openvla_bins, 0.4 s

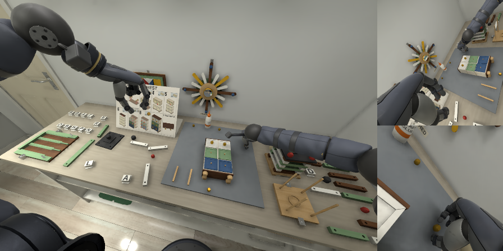R 327 109 720, 26 75 60, 19 -65 73, 15, tips 15 26 124, 15 67 126, 6 44 74, -10 40 66, -21 39 60. L -161 -58 394, 0 75 66, -74 44 -50, 23, tips 15 -27 124, 24 -66 126, 7 -66 125, -10 -40 66, -21 -40 59. Base. Head 13 42. Camera 583, 0 -75 -66

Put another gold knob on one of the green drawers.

128 128 128 128 128 128 15 128 133 128 129 121 128 128 128 128 128 128 128 128 128 128 128 128 128 128 128 128 61 128 128 128 128 128 128 128 128 128 128 128 128 128 128 128 128 128 128 128 128
